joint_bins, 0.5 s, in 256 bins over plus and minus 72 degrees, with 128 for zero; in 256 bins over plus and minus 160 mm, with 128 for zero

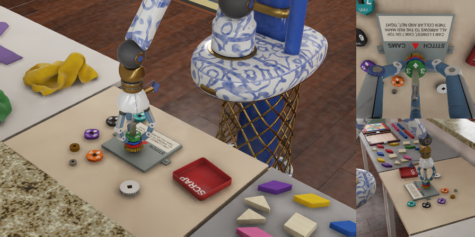R joints -7 40 -7 105 8 35 -66, 524 9 69, 1 0 -100, 50 87 1, 45, tips 0 -31 147, 26 15 147, -27 15 146. Torso joints 488. Base. Camera 1387 925 980, -62 -54 -56, -66 75 2

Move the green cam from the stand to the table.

127 117 127 127 125 140 130 48 128 140 123 115 121 122 141 121 122 128 128 128 128
